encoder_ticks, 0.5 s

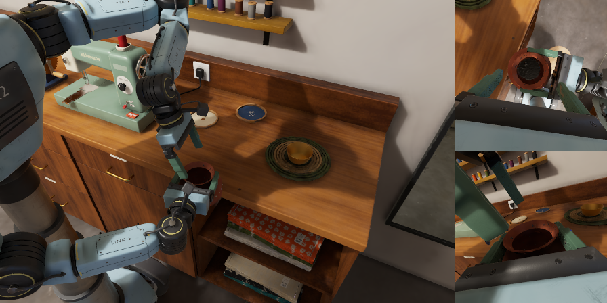R joints 22 -10 -37 60 -83 56 -95, 387 215 125, -5 100 -5, 100 5 0, 90. L joints 95 53 -116 133 58 -71 -91, 371 208 187, 31 1 -95, 2 -100 0, 110. Torso joints 478. Camera 622 -334 742, -20 72 -67, 96 27 0
2303,1937,1626,2736,1102,2682,966,90,3128,2650,733,3561,2709,1239,1009,110,478

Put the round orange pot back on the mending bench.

2303,1937,1626,2738,1103,2681,966,81,3072,2626,715,3506,2651,1276,1013,110,478
